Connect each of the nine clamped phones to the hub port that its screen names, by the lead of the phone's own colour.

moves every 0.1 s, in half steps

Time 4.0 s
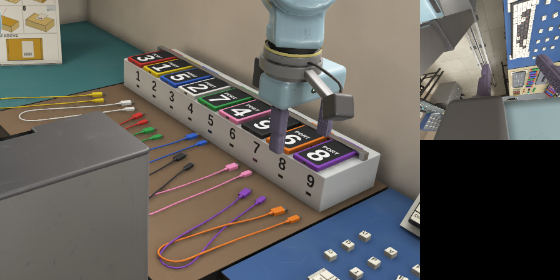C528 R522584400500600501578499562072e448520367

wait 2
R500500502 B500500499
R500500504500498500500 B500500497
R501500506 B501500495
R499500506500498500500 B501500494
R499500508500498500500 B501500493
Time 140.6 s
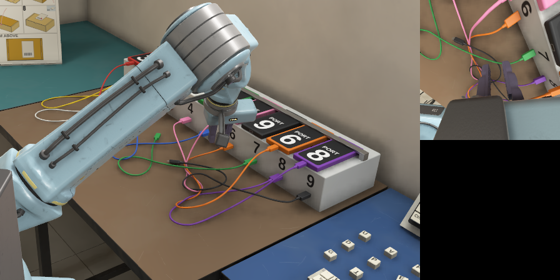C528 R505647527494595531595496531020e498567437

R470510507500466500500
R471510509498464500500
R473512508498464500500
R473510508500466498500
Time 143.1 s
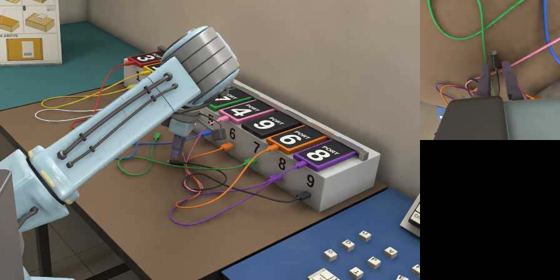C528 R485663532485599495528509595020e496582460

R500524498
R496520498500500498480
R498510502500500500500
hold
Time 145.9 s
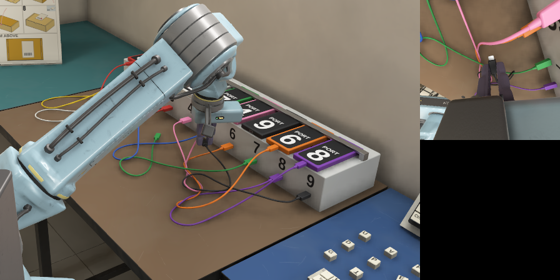C528 R500652532495599514597502523011e494570451

R518496500502536498500
R518496500502534498500
R520496500504534498500
R520496500504534498500
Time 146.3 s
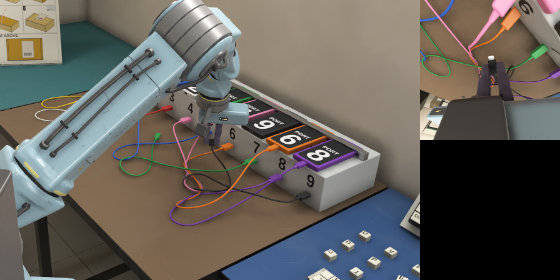C528 R504651532500599517600500497011e492568451

R518494500502534498500
R518496498502536498500
R518496498502536498500
R520496498502534498500e496496500
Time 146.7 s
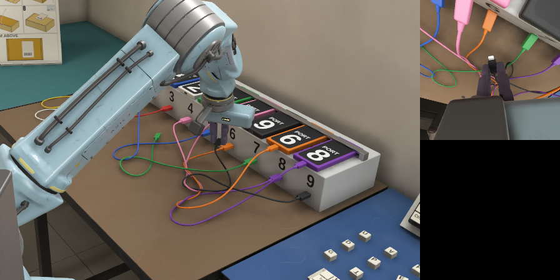C528 R508650532506598518595499470011e489565452

R520496500502534498500e496496502
R520496498502534498500
R518496500502534498500
R518496498504534498500
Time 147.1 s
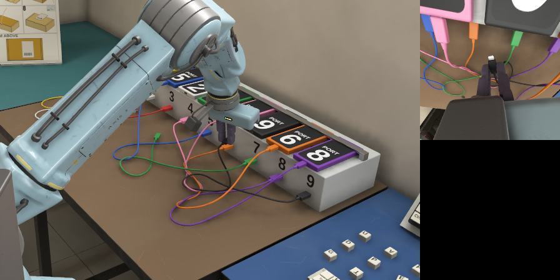C528 R512649532512598517584499446011e488564453

R520496498504534498500
R522496500502534498500
R524498504502532498500
R525500508502524500500
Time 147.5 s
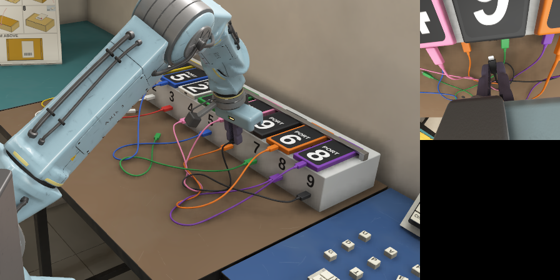C528 R517648532518597516568500427011e485563455

R521502512500514500500
R515504509
hold
hold
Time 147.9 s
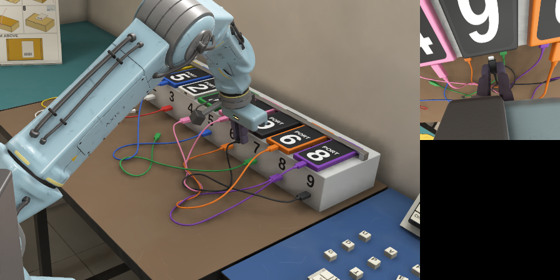C528 R520649534519597515563500423011e486565457

hold
R500490500502502500500
R502482502
R506482505
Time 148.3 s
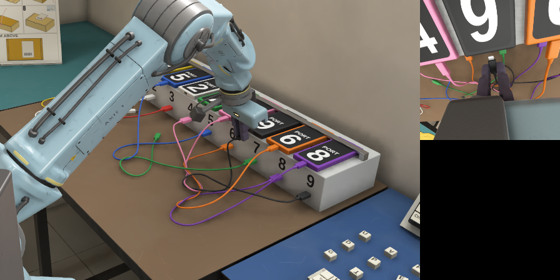C528 R520646534519597516563501422011e485564456

R511490509
R513496509502498498500
R517500509
R521502510504500496500
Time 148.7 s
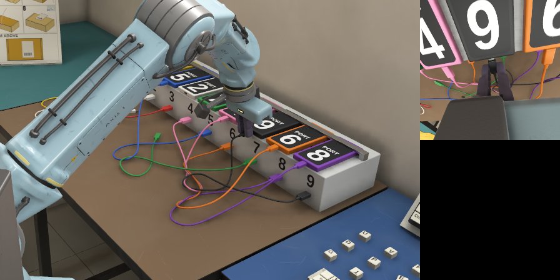C528 R523645536519597517563501422011e486566457

R525504510
R521504508504498496500
hold
hold
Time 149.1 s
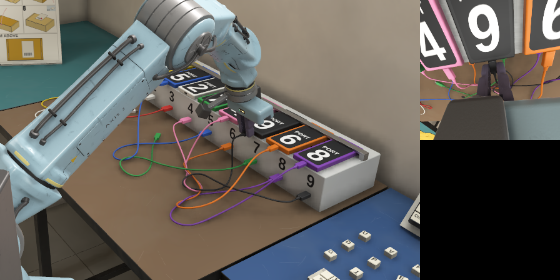C528 R523645536519597517563501422011e486566458

R514502505502500496500
R508502503500500498500
R504500500
R498500498498500500500
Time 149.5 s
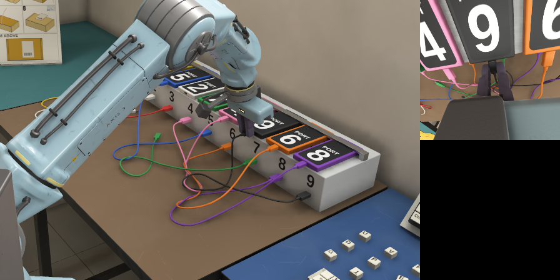C528 R523645536519597517563501422011e486566458

hold
hold
R498500498500500500510
R498500498500500500509
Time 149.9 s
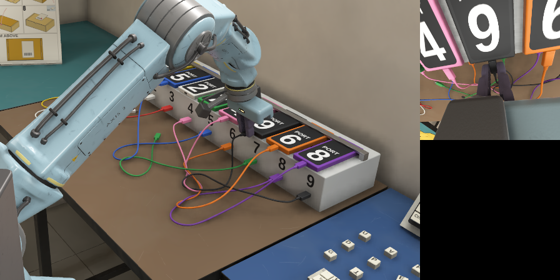C528 R523645536519597516563501422012e486566458

hold
hold
R500498498
R496490496e501496492
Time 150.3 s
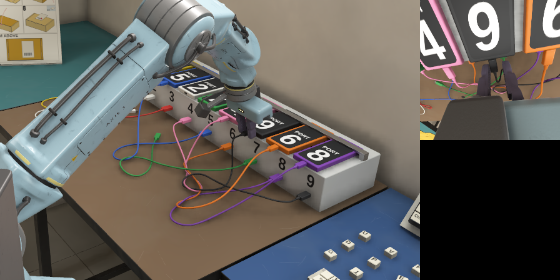C528 R523645536519597516563501422020e486566458

R486480497
R464478505502490500500
R443482517502480498500
R428490530504474498500
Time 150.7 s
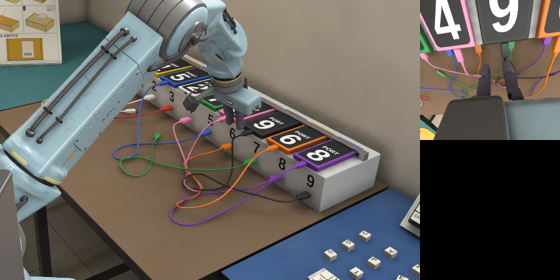C528 R514641538519596519570501429020e483562456

R421498541504470498500
R420504545504466498500
R419508543504466498500e487504517
R419518543506466497500
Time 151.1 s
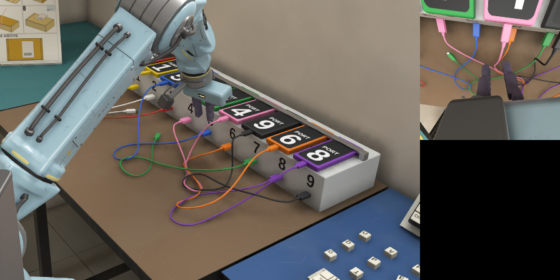C528 R496642547515595526586501449020e479561460

R419528543506466497500
R421538543504468498500
R419544543504468498500
R425542539504470498500
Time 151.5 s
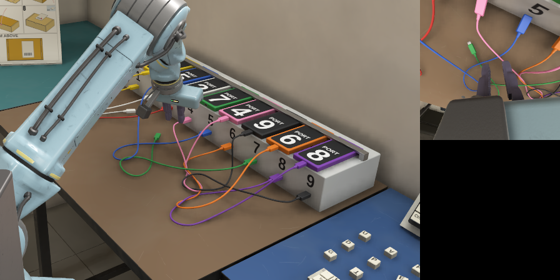C528 R479650557509594532596500471020e476565467

R431538534506472497500
R450528526504478500500e498522524
R471516517502488500500e503516514
R489508507502494500500
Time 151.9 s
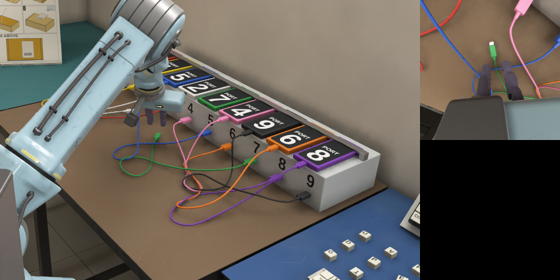C528 R469656562506593535599500484020e474569473

hold
R502500500500500500500
hold
R500502500
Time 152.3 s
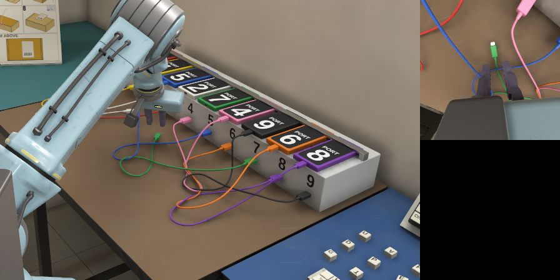C528 R469656562506593536599500485020e474570473

R500512504
R501526510500498500500
R501538514
R503544516500498500500
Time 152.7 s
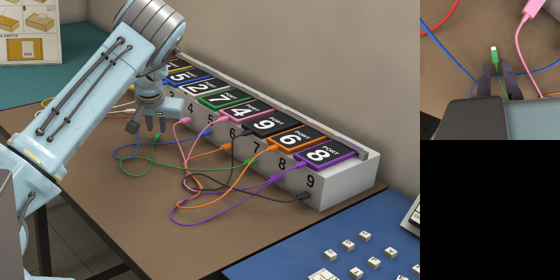C528 R469662564505593536599500486020e475573476

R501538514
R501526510500498500480
R502512504
R506504501
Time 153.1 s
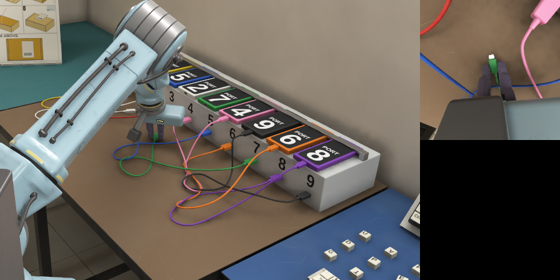C528 R470667566505593536599500487012e475578479

R504500500
hold
hold
hold
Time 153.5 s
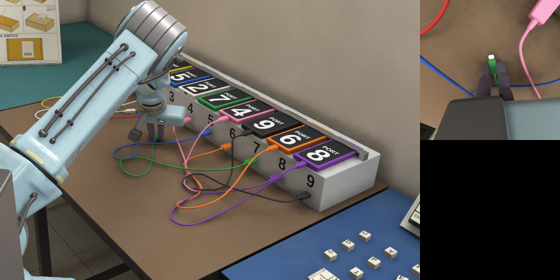C528 R470667566505593536599500487011e475578479

hold
hold
R500488500
R500474498500502500500
R510462497500512500500
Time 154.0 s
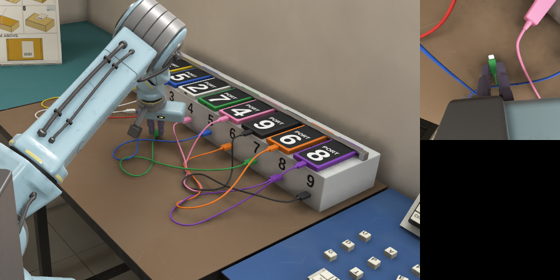C528 R470663566505593536599500486011e475576478

R520460498500522500500
R528464498500528500500
R532470497500532500500
R534474497500534500500
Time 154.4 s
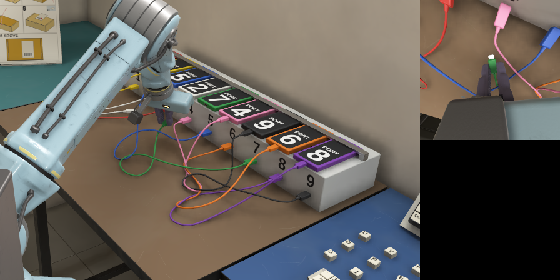C528 R476656565512593534594500467011e472571476

R534474499500534500500e492492499
R534476497498534500500
R534476497498534500500
R532474497500532498500
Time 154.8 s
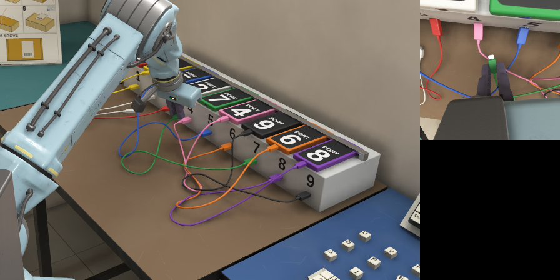C528 R484650565520593529581501442011e470569476

R536474497500534498500
R538474499500534500500
R536478503500530500500
R533488507500522500500
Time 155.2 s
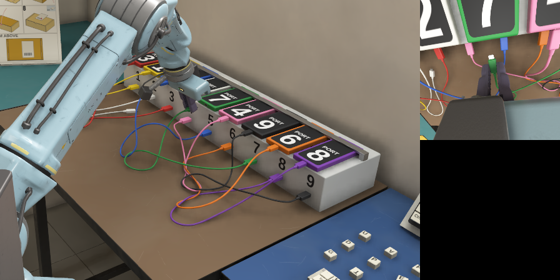C528 R491645564526593525567501426011e468569477

R525498510
R515502509500504500500
hold
hold
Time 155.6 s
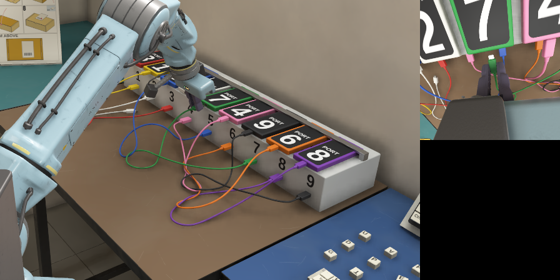C528 R495645566527593523563501422011e468571479

hold
R504500504
R509498507
R509500507
R511500507
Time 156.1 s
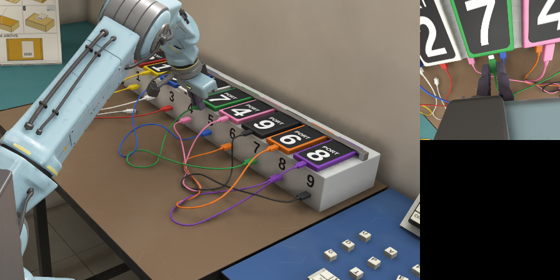C528 R496645567527593523563501422011e469572479

R517502509502498498500
R525504508504498496500
R531504509
R535506509503498494500
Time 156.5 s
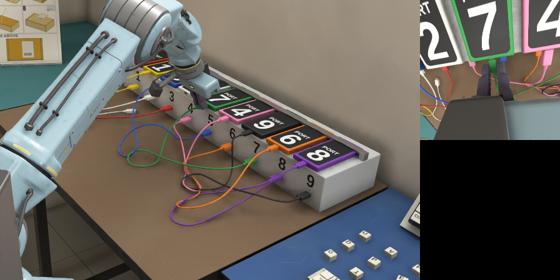C528 R497645568527593524564501423011e469574480

R533506505
R531506505503500494500
hold
hold
R522504504502500496500
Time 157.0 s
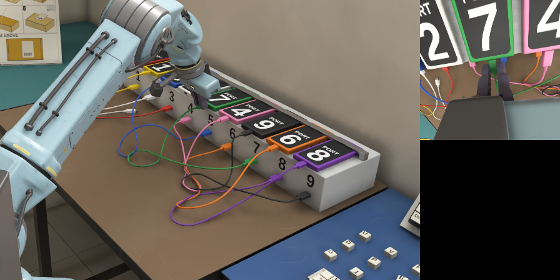C528 R497645568527593524564502423011e470574480

R514504503
R506502501500502498500
R500500498498502500500
R500500498
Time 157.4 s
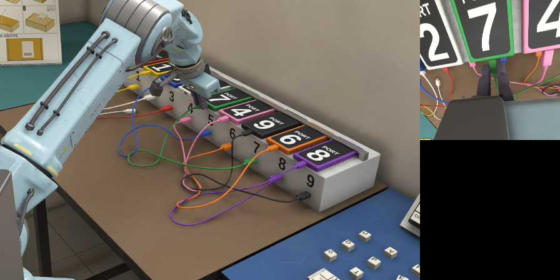C528 R497645568527593524563502423011e469573480

hold
hold
R500502498500500500510
R498502498500500500509
hold
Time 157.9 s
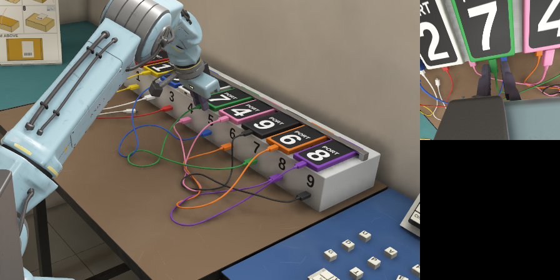C528 R497645568527593524564502423018e469573480

hold
R498494498e504500498
R494484497e501492494
R478476502500502498500e488486497
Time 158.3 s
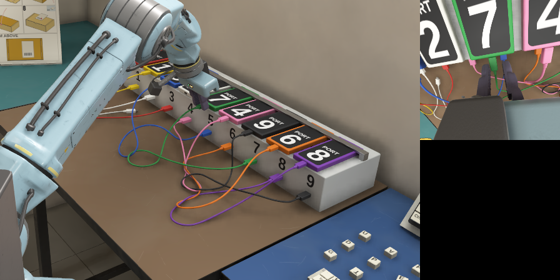C528 R497644568527593524563501423020e469572479

R455474512
R434482526502504496500
R425490539503506494500
R418498547503506494497
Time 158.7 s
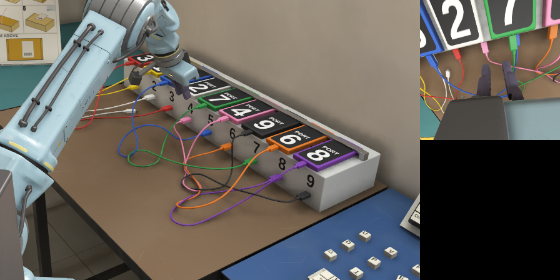C528 R483639573530592524561501421020e460571483

R414502550505506494500
R414508550505506494493
R416514549504506496500
R416522551504506496496
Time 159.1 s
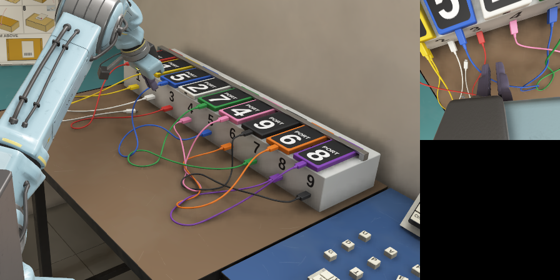C528 R465641584535590526557501418010e447576492

R418526549505506494500
R429538540503506494500
R450554528502504496500e467552531
R469556519502502498500
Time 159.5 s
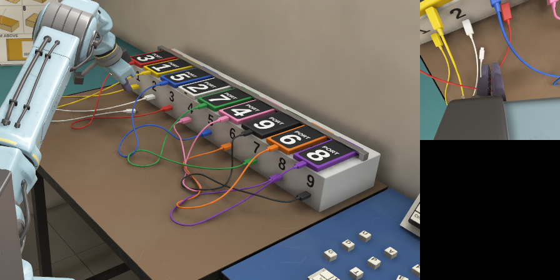C528 R451647592539588526554501416004e435587500

R483542510
R494522503
R500508500
R500502500
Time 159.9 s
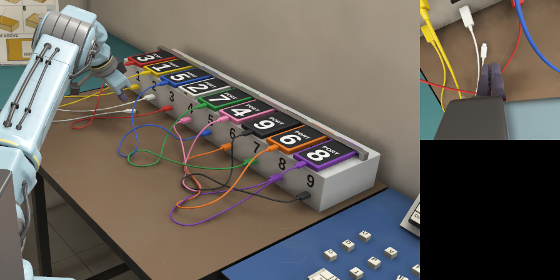C528 R448655594540588527553501415004e434590502

hold
hold
R504508504500502500500
R509520507500504500500
R513534511500504500500
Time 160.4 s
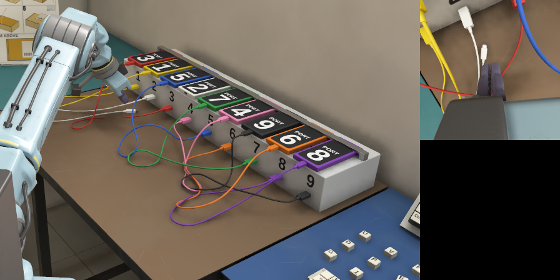C528 R448657595540588526552501415004e434593503

R515540517502504500500
R508532523
R496518528
R488508527
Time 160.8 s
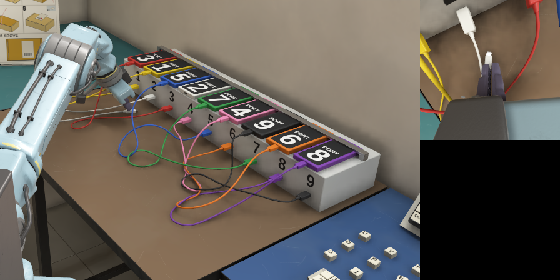C528 R450663599540588526551502414004e433604507

R490504521500500500521
R493500511
hold
hold
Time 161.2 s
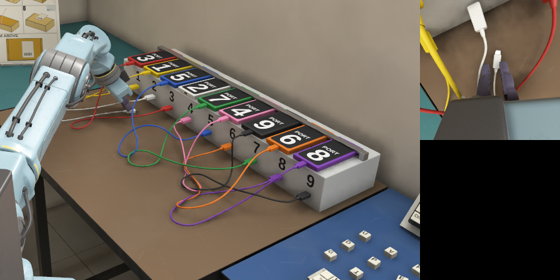C528 R448664602540588526550502414016e430610508

hold
hold
hold
R502504502
R504508502
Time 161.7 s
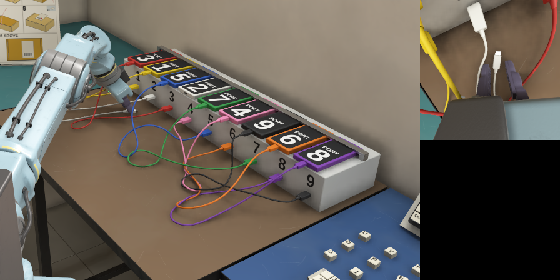C528 R449664602540588526550502414025e430611508

R504512504
R504508504500500500475
R506506497
R507502491
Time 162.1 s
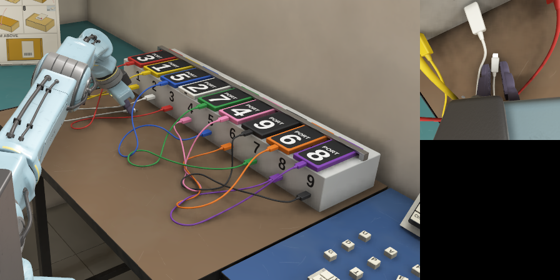C528 R450666602540588526551502414013e430612509

hold
hold
hold
hold
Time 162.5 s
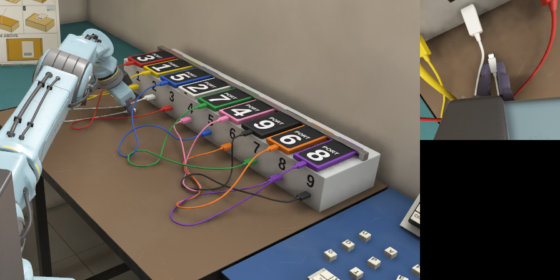C528 R450666602540588526550502414011e431610508

hold
R507498489
R512492477
R512468477
